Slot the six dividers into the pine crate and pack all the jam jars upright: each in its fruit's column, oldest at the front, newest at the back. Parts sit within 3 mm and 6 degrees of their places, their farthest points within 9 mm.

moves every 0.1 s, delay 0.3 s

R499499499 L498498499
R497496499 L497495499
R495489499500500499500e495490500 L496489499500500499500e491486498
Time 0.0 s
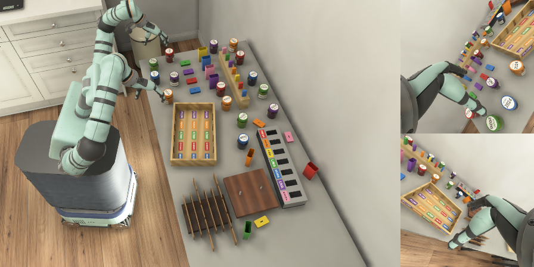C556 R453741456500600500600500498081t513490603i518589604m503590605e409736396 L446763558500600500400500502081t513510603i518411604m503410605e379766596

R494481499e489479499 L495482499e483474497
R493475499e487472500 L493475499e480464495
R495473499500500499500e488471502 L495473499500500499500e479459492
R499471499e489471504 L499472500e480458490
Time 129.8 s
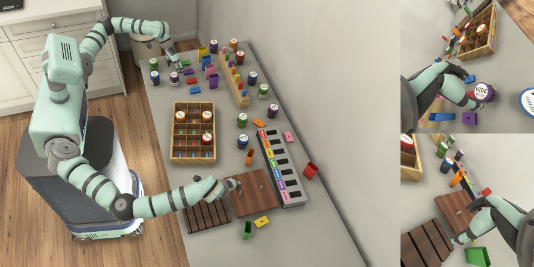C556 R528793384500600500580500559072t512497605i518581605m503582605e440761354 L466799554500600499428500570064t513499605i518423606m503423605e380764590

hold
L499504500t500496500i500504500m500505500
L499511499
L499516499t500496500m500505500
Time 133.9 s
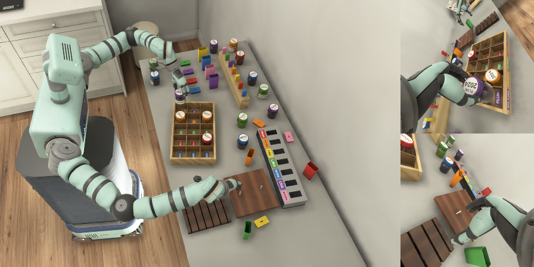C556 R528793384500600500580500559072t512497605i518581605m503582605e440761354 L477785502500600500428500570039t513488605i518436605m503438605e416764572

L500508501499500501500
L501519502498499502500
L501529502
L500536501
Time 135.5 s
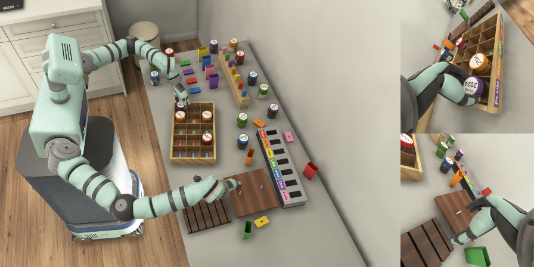C556 R528793384500600500580500559072t512497605i518581605m503582605e440761354 L478808503499600498428500569040t514489605i518435605m503438605e412778572

Lt500502500i500498500m500497500
Lt499505500i500495500m500492500
Lt499509500i500490500m500487500
Lt499507500
Li500494500
hold
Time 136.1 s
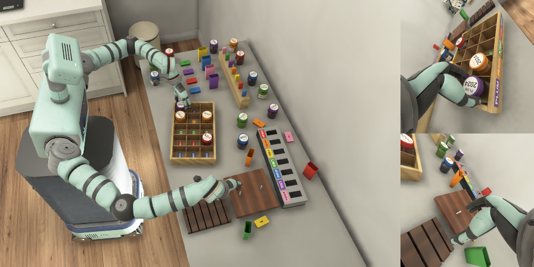C556 R528793384500600500580500559072t512497605i518581605m503582605e440761354 L478808503498600498427500569053t513495605i518429606m503429605e412778572

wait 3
L498497500
L498492500
L498485502
L495475507
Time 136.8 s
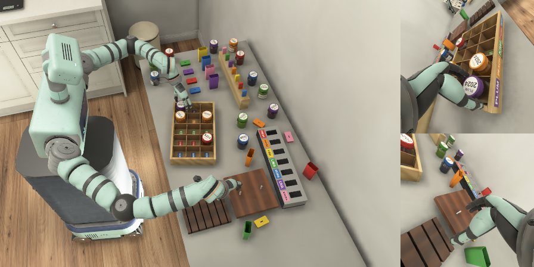C556 R528793384500600500580500559072t512497605i518581605m503582605e440761354 L478808503498600498427500569064t512499605i518423606m503423605e412778572

L490469513
L481473524
L474481535
L471490541501501500500e461489525
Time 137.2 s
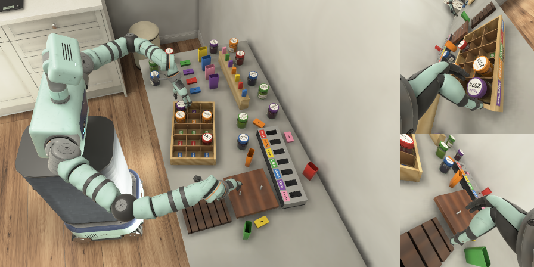C556 R528793384500600500580500559072t512497605i518581605m503582605e440761354 L477800505499600498427500569064t512499605i518423606m503423605e411772575

L470496543
L470499543
L470500543
L469500543
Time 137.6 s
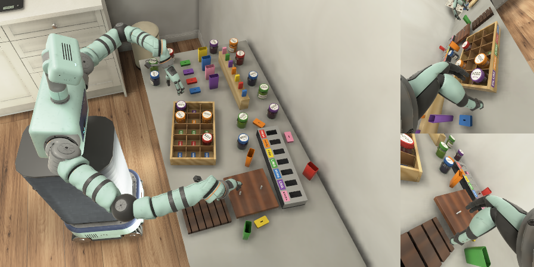C556 R528793384500600500580500559072t512497605i518581605m503582605e440761354 L465793520500600499428500569064t512499605i518423606m503423605e393765586

L469499542501499500500
L472500534500500500500e459432490
L478501526e477419475
L482501525501500500500e487440475
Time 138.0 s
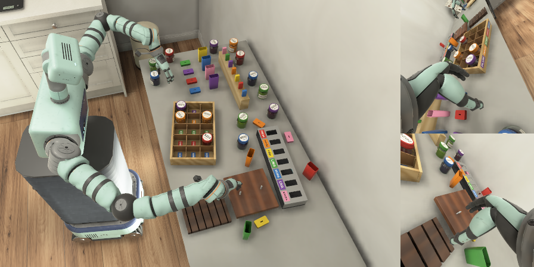C556 R528793384500600500580500559072t512497605i518581605m503582605e440761354 L452794538500600499428501569064t512499605i518423606m503423605e369749590

L485505523
L487513518501500500500
L490511512
hold
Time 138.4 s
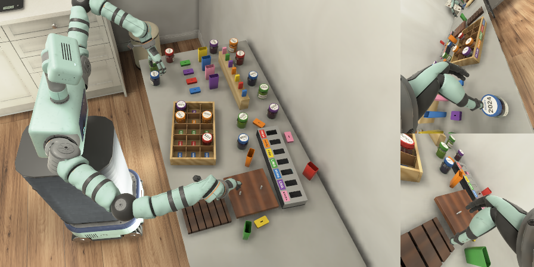C556 R528793384500600500580500559072t512497605i518581605m503582605e440761354 L444795550500600499428501569064t512499605i518423606m503423605e361724581

L498499500
hold
L498499499t500499500m500502500
L498504499t500495500i500504500m500505500
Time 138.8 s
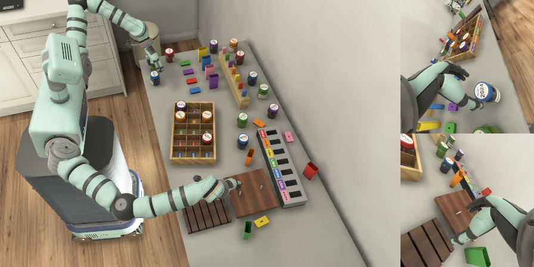C556 R528793384500600500580500559072t512497605i518581605m503582605e440761354 L441799554500600500428500569064t512499605i518423606m503423605e360724581

L498510500
L498515500t500495500m500505500
L498517500t500496500i500504500m500505500
L499517500t500496500i500504500m500505500
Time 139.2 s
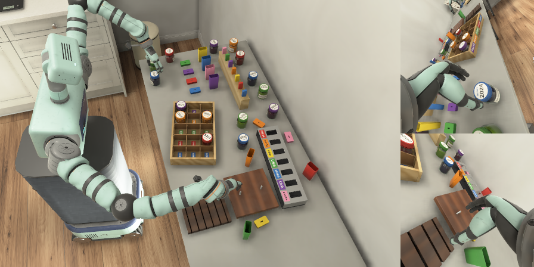C556 R528793384500600500580500559072t512497605i518581605m503582605e440761354 L441800554500600500428500569059t513497605i518425606m503426605e361725582

L499514500t500496500i500504500m500505500
L498507500t500496500i500504500m500505500
L498501500t500496500i500504500m500505500
Lt500501500i500505500m500505500
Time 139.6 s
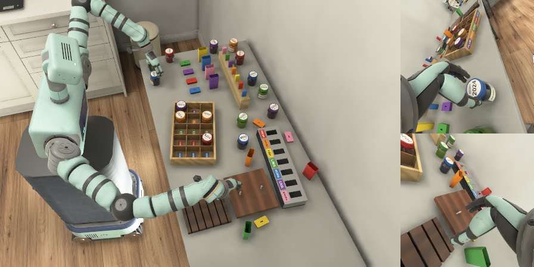C556 R528793384500600500580500559072t512497605i518581605m503582605e440761354 L441808554500600500428500569049t513492605i518429606m503431605e362730585

Li500505500m500505500
Li500505500m500500499
Lt500493499i500503499m500501499
Lt501484498i500506499m500503499
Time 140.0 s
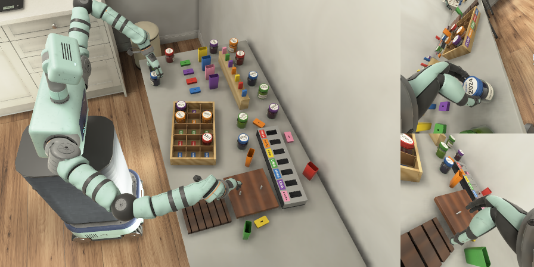C556 R528793384500600500580500559072t512497605i518581605m503582605e440761354 L441810554500600500428500569043t512491605i518434606m503436606e363731585

Lt502476496i499511497m500507498
Li499512497
Lt501483498i499511498
Lt501486498i500510499m501507499
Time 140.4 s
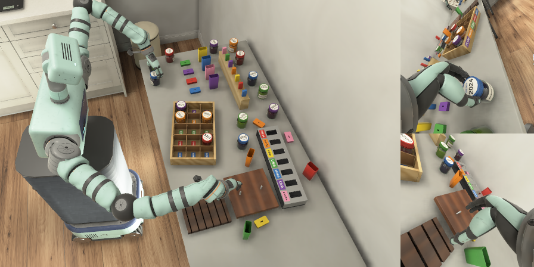C556 R528793384500600500580500559072t512497605i518581605m503582605e440761354 L441810554500600500428500569040t512489604i518435605m503437605e363731585

hold
L498493500t501485498m501506499
L498485500
L498473500
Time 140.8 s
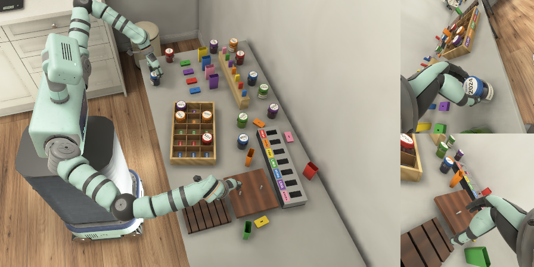C556 R528793384500600500580500559072t512497605i518581605m503582605e440761354 L441810554500600500428500569039t513488604i518435605m503438605e363731585

L498461499
L499452497t501483497i499511498m500507498e488488493
L501448495t501480497i499513498m500508498e488498498
L507457484t501478496i499514497e500510506
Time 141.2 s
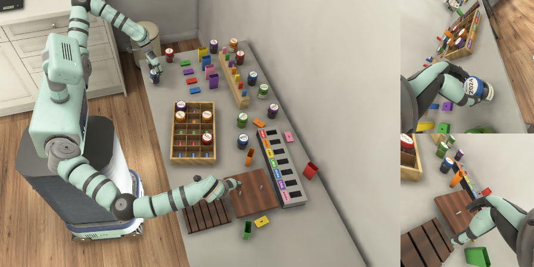C556 R528793384500600500580500559072t512497605i518581605m503582605e440761354 L441802554500600500428500569039t513489604i518436606m504438605e360724581

L515470469500501500500
L520483459
L522493456t502478496e554575523
L523497455499498500500
